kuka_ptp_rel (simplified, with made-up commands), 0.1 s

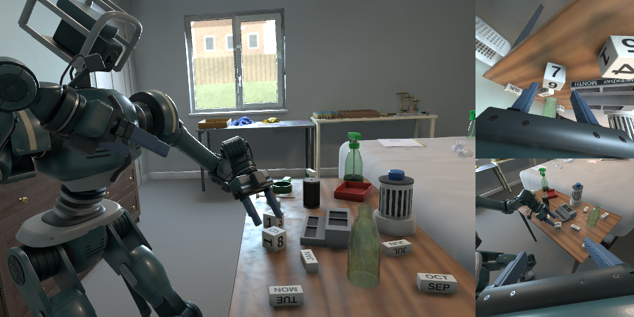R joints 42 48 -2 124 -74 90 -21, 383 -172 309, 23 81 -55, 97 -21 9, 110. L joints 26 39 -33 126 35 -84 27, 467 161 74, 57 -23 -79, 38 92 0, 64. Torso joints 308. Base. Camera 802 -580 401, -48 85 -20, 88 48 -5

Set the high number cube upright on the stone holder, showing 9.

R: PTP_REL {A1 0.01, A2 0.01, A3 0.03, A4 0.07, A5 0.02, A6 -0.01, A7 0.05}
L: PTP_REL {A1 -0.44, A2 -0.69, A3 -0.82, A4 -1.44, A5 -1.21, A6 1.41, A7 -0.32}
